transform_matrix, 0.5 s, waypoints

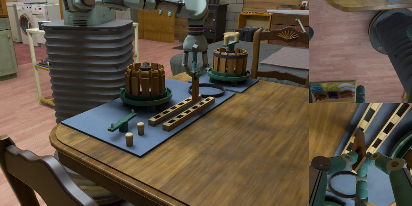R 591 -388 871, 2 -1 -100, -90 43 -2, 2, tips 0 -12 146, 5 6 143, -5 6 145. L 414 197 1044, 0 0 -100, 0 -100 0, 142, tips 0 82 147, 71 -41 147, -71 -41 147. Base. Camera 664 -1477 1186, -19 91 -37, 98 20 -1
right matrix: -0.429 -0.903 0.017 0.591 -0.903 0.429 -0.007 -0.388 -0.001 -0.018 -1.000 0.871; gripper: 0.002; thumb: 0.000 -0.012 0.146; index: 0.005 0.006 0.143; middle: -0.005 0.006 0.145
left matrix: 1.000 0.001 -0.001 0.414 0.001 -1.000 -0.002 0.197 -0.001 0.002 -1.000 1.044; gripper: 0.142; thumb: 0.000 0.082 0.147; index: 0.071 -0.041 0.147; middle: -0.071 -0.041 0.147
base: 0.000 0.000 0.000

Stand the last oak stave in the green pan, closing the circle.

right matrix: 0.160 -0.987 0.019 0.481 -0.987 -0.160 0.003 -0.314 0.000 -0.019 -1.000 0.929; gripper: 0.034; thumb: 0.000 0.018 0.125; index: -0.024 -0.014 0.115; middle: 0.026 -0.015 0.112
left matrix: 1.000 0.001 -0.002 0.414 0.001 -1.000 -0.001 0.197 -0.002 0.001 -1.000 1.044
